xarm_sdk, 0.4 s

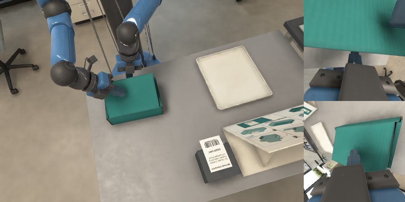R 485 -37 151, 0 58 -81, 0 -81 -58, 0. L 396 -6 84, 21 -20 -96, 0 -98 21, 0. Base. Camera 862 73 805, -43 0 -90, 19 98 -10
right.set_servo_cartesian([485.3, -37.4, 150.8, -144.4, -0.2, 0.2])
right.set_gripper_position(0)
left.set_servo_cartesian([396.1, -5.5, 84.5, 167.7, -12.0, 2.8])
left.set_gripper_position(0)
base.move(0.0, 0.0, 0.0)

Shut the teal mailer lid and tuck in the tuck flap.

right.set_servo_cartesian([467.6, -37.6, 123.1, -144.2, -0.1, 0.2])
right.set_gripper_position(4)
left.set_servo_cartesian([396.1, -4.5, 82.2, 167.8, -11.7, 2.8])
left.set_gripper_position(4)
base.move(0.1, 0.1, 0.0)
